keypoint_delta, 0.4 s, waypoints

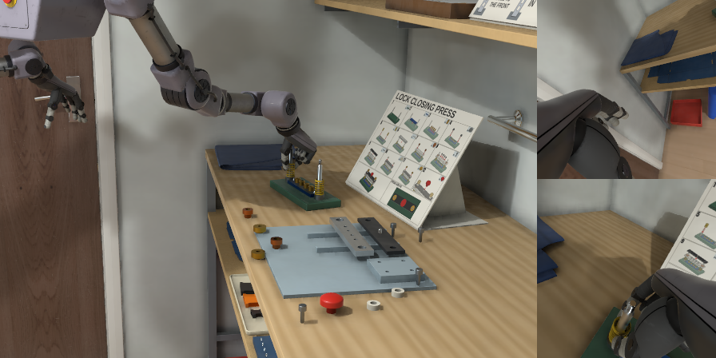R 72 524 2015, -23 94 24, 87 8 49, 10, tips 15 29 124, 22 63 125, 5 45 63, -12 43 55, -28 40 50. L -561 415 2057, 0 100 0, -61 0 -79, 96, tips 15 12 123, 26 -105 124, 5 -106 125, -16 -106 122, -40 -102 103. Base. Camera 589, 0 27 96, 100 -1 0

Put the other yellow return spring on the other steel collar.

R499502499497500499505501503t500498500i500502500m500499501r500499501l500499501 L500500500t500500500
